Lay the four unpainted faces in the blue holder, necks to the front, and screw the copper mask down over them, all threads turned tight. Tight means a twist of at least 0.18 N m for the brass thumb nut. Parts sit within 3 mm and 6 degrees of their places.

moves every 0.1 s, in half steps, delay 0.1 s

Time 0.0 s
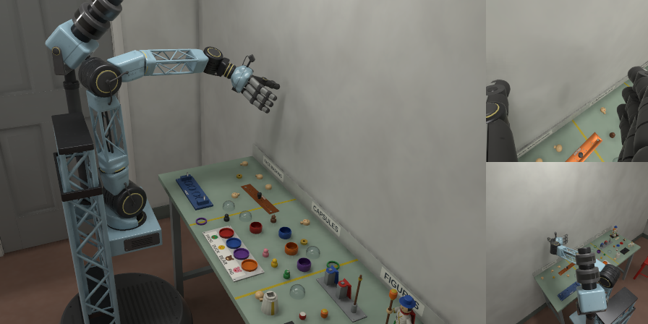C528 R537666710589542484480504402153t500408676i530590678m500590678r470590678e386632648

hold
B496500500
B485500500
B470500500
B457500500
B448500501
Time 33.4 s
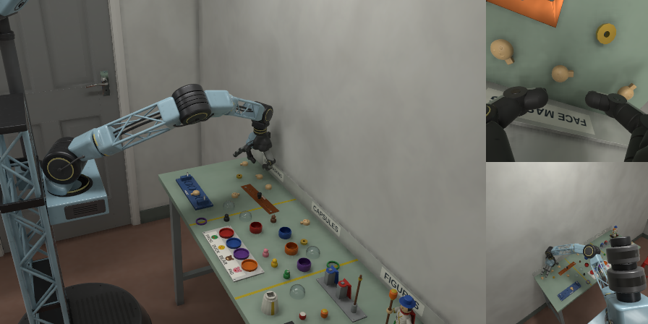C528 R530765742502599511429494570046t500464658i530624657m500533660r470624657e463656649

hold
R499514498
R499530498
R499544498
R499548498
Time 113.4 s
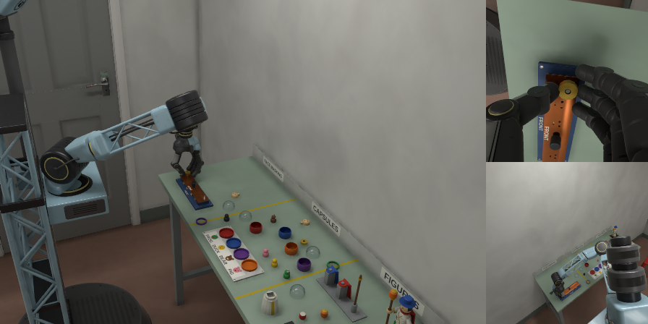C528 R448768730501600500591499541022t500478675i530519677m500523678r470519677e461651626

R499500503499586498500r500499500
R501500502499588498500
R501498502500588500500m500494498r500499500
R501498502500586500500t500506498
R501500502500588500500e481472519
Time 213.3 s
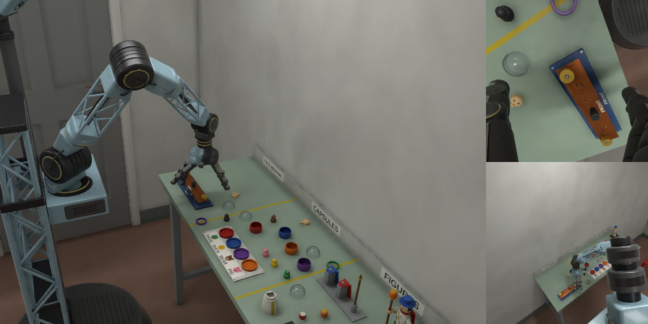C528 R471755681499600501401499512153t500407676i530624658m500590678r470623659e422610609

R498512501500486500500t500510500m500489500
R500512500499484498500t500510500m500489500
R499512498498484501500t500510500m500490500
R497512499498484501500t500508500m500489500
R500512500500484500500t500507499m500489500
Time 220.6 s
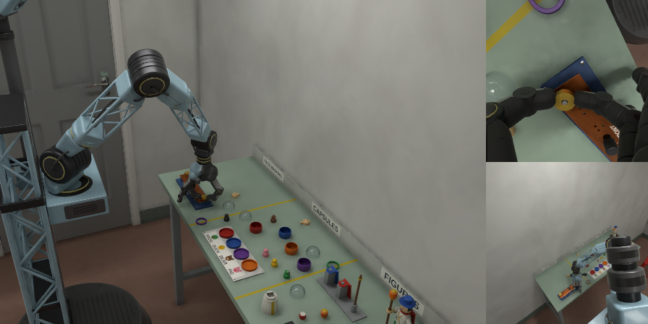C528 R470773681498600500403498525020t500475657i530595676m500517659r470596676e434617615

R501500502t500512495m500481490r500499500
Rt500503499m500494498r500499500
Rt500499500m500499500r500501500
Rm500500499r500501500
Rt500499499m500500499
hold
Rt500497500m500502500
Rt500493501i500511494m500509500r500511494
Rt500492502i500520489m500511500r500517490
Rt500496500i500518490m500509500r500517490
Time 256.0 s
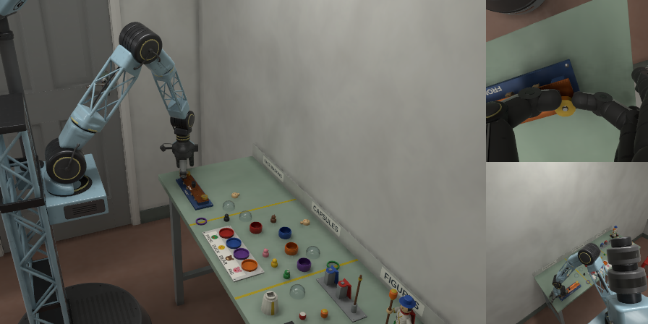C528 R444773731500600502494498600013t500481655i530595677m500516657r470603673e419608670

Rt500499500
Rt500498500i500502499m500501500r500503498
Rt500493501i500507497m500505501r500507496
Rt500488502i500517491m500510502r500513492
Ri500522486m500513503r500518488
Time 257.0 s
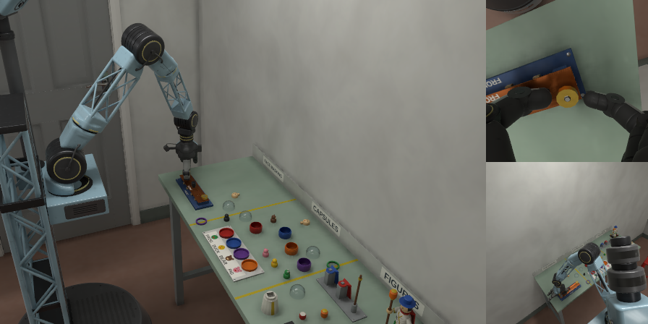C528 R448773731500600502496498600039t500469658i530622659m500531660r470619662e420609670

Ri500501499r500504496
R501500497
Rr500502498
Rr500504496
hold
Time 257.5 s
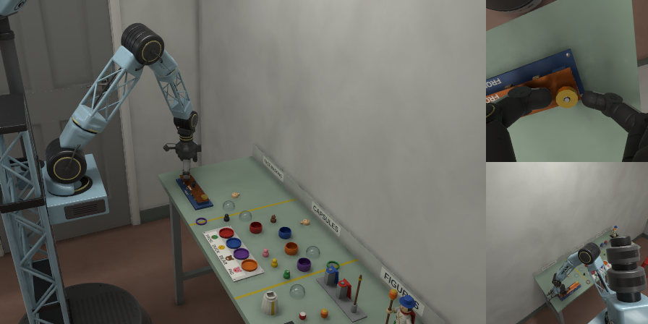C528 R448773731500600502496498600037t500469658i530625657m500529660r470621660e420609670

R500500500500490500500
R500500500500470500500
R500498500500452500500
R499498498500442500500
R499498498500436500500
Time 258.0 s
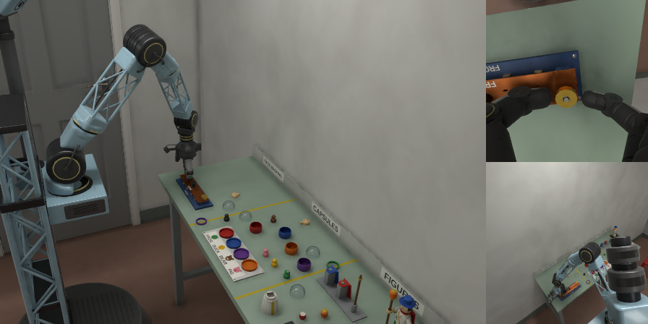C528 R448773731499600502470498596037t500469658i530625657m500529660r470622660e422610667

R499500498501434502500
R499500498501434502500
R502498499500434500500
R500498500500438500500e527518472
R500500500500446500500
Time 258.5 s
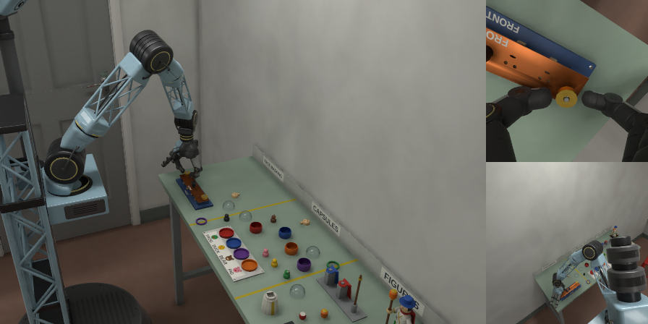C528 R448772731498600501420498560037t500469658i530625657m500529660r470622660e429613660

R501500497500464500500
R499500498500484500500
hold
R500500500
hold
Rt500504500m500496500r500503497
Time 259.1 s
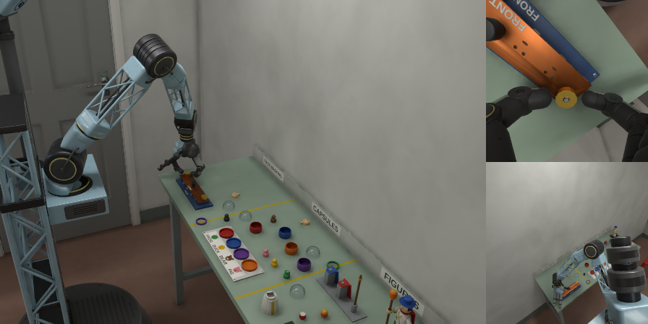C528 R448772730498600500409498541037t500469658i530625657m500529660r470622660e432616657

R497500502t500502499i500499501m500496498r500502498
Rt500506498i500495504m500490496r500499500
R498502501t500502500i500500499m500498500r500503497
R500504500t500502499i500499501m500496499r500503497
Rt500505498i500495504m500492497r500502498
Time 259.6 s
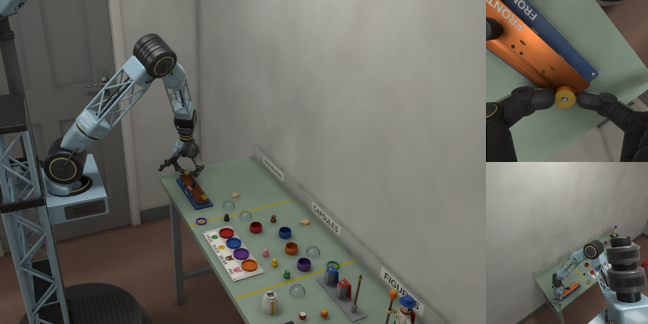C528 R447773731498600500409498541027t500473657i530622659m500522659r470618662e432616657

Rt500500501i500502499m500502501r500503497
Rt500498501m500501502r500506494
Rt500505499i500502499m500494499r500506495
Rt500511495i500496503m500482492r500503498
Rt500517491i500492507m500475485r500497502
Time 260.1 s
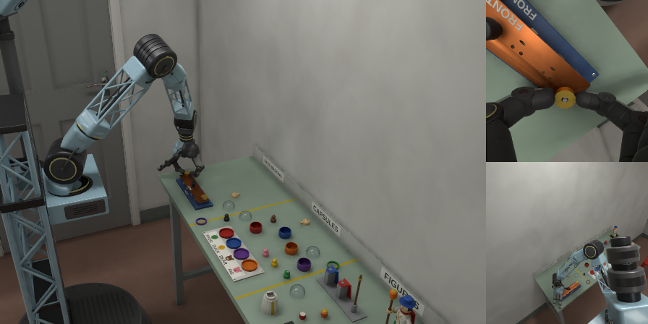C528 R447773731498600500409498541023t500474658i530623658m500519659r470619662e432616657

Ri500492506m500478487r500493506
R500500500500508500500t500518492i500492506m500476487r500492506
R500500500500518500500t500517492i500492506r500492506
R498498501500526500500i500492505r500492505
R498500501500530500500i500492505r500494504
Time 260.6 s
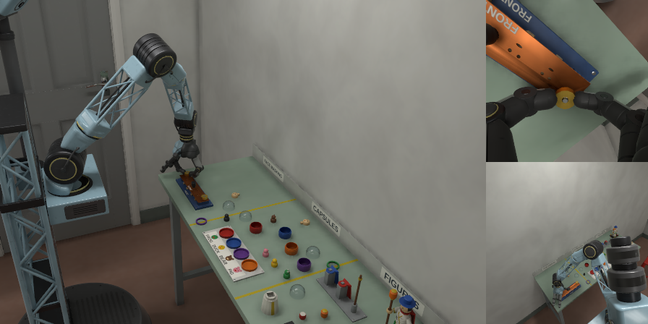C528 R447773731498600501413498549019t500476657i530612667m500518658r470611668e432616658

R499500498500532500500
R499500498500534500500i500493504r500495502
R500500500500534500500i500493504m500476486r500497502
R498500501500532500500r500497502
R498500501500530500500i500496502r500496502
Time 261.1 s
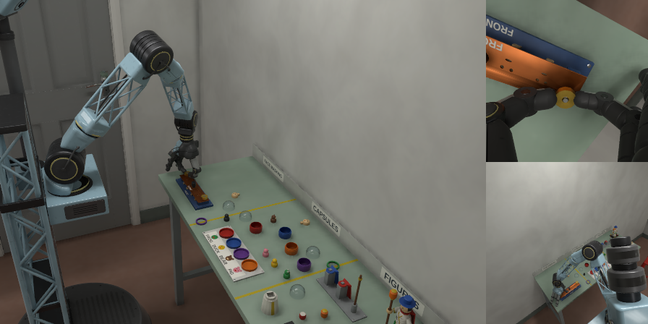C528 R447773731498600502430497572020t500475657i530601674m500518659r470604673e429614661

R498500501499526498500i500497501r500498501
R501500502499516498500
Ri500498501r500499500
Ri500497501
hold
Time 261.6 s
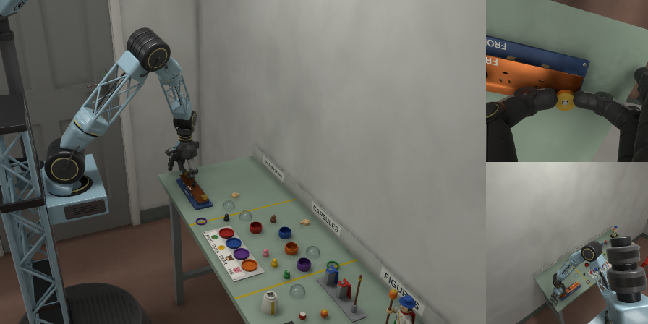C528 R447773730499600501441498581019t500476657i530597675m500518659r470600674e426612663

R505500504500502500500r500497501
R505500504500512500500
R505500504500522500500r500496502
R505500504500528500500
R507500503500526500500
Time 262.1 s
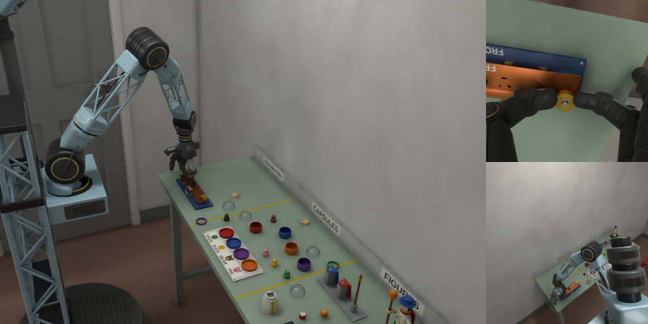C528 R446773730499600502451498587018t500476657i530594676m500517659r470596676e425611664

R508500505500516500500
R509500504
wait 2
Rt500508497m500487494
Rt500500499m500499500
Rt500499500m500500501
Rm500500499
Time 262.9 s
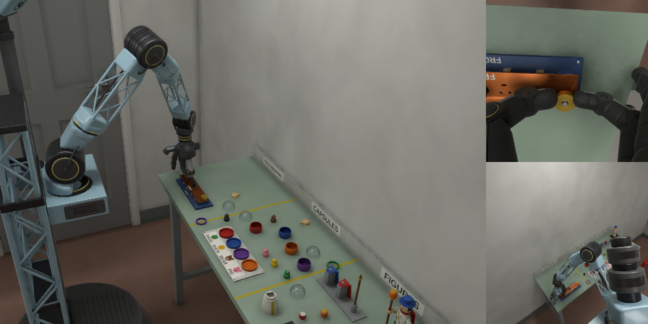C528 R446773731499600502459498591020t500476657i530594676m500518659r470595677e424611665

Rt500500499m500499499
Rt500500499m500499499
Rt500496500i500502499m500503499r500502499
Rt500492500i500515492m500509499r500516491
Rt500492501i500517491m500510500r500517491
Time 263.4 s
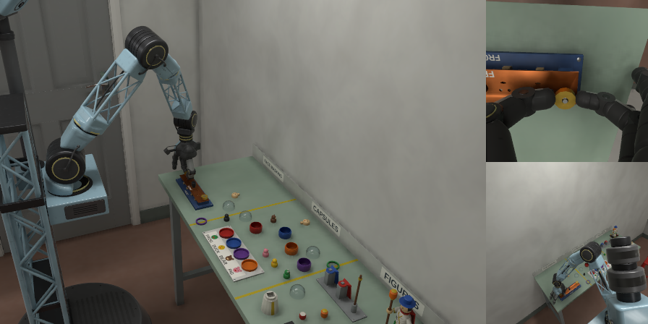C528 R447773731499600502459498591025t500473657i530594676m500521660r470595677e424611665

Rt500496501i500517490m500507501r500517490
Rt500500501i500516489m500502501r500515489
Rt500502501i500514490r500511491
Rt500502500i500511492r500510492
Rr500506495
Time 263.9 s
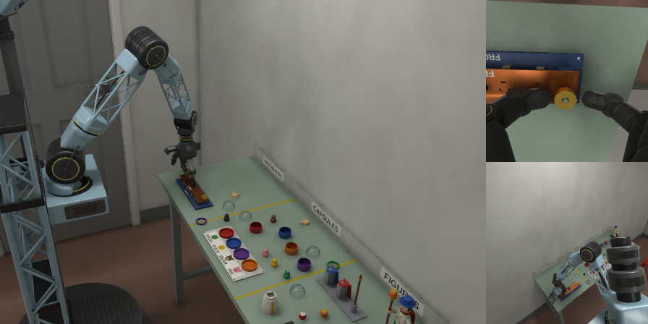C528 R447773731499600502459498591039t500468658i530619662m500529660r470618662e424611665

Ri500502498
hold
Ri500502498r500502498
Ri500504497
hold
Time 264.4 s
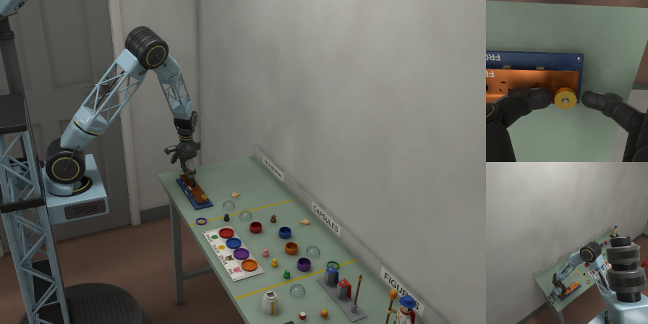C528 R447773731499600502459498591037t500469658i530622660m500529660r470622660e424611665

R500490500i500502498
R500474500
R499458498
R498446501
R500430500t500496500m500504500
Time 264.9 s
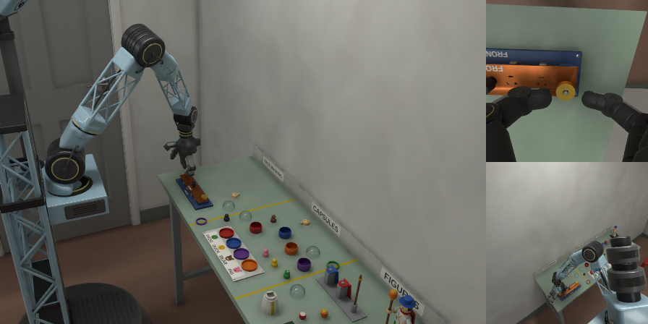C528 R447767731499600502459498591037t500469658i530625657m500529660r470622659e422608663

R503414498502500499500
R509408492506502491500e443454448
R520414483511502479500t500495503m500505503e435452439
R528424476516500472500t500498502m500501500e423452439
R529430475518500468500t500497502m500503502e406454454
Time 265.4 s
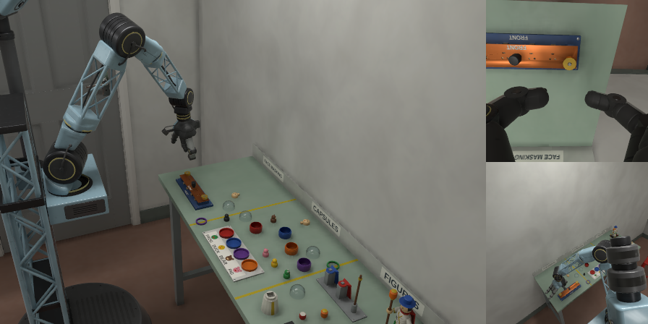C528 R451744729510599508460497591047t500464659i530624657m500534661r470622659e408597650

R529434478516500469500t500498502m500503502
R522450482513500476500t500494507m500506508
R516468488508500483500t500492511m500506511
R510486494t500490514m500506513
R502496499501500497500t500490510m500511510
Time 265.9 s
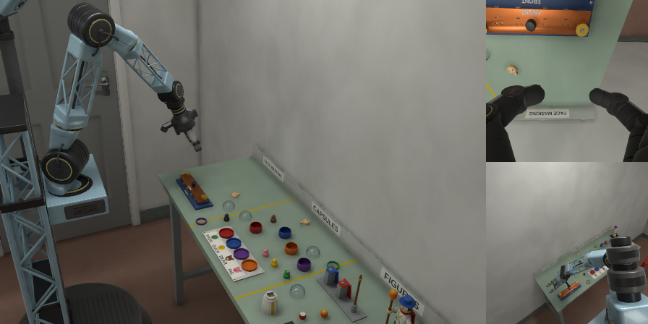C528 R457731724531593520459495591061t500457668i530624657m500541670r470622659e386588643

Rt500490506m500512506
Rt500489502m500513502
Rt500490500m500511500
Rt500492499
hold
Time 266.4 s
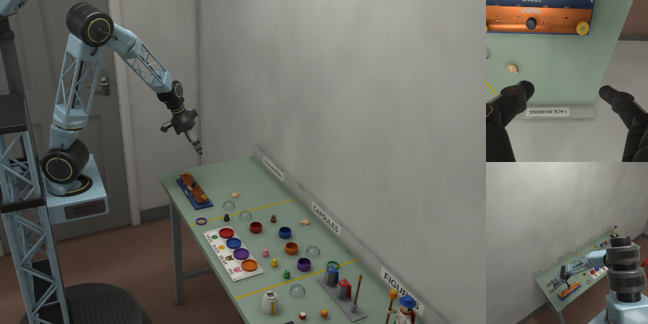C528 R457731724532593520459495591094t500441676i530624657m500558678r470622659e384587643

Rm500502500
Rt500499500
hold
hold
hold
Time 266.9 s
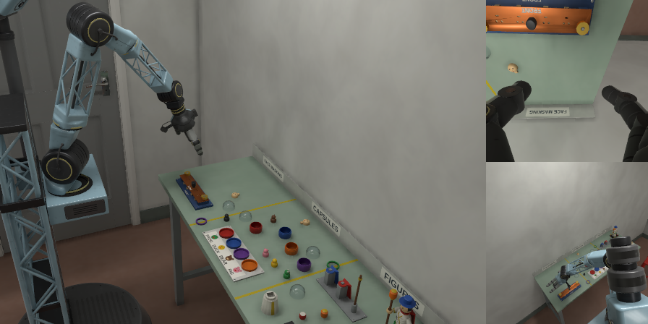C528 R457731724532593520459495591100t500438676i530624657m500560678r470622659e384587643

hold
hold
hold
hold
hold
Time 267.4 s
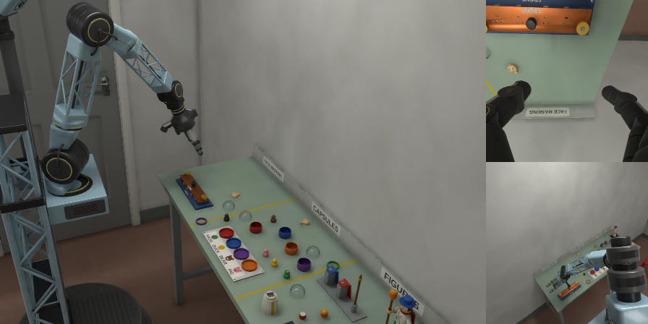C528 R457731724532593520459495591100t500437676i530624657m500560678r470622659e384587643

done
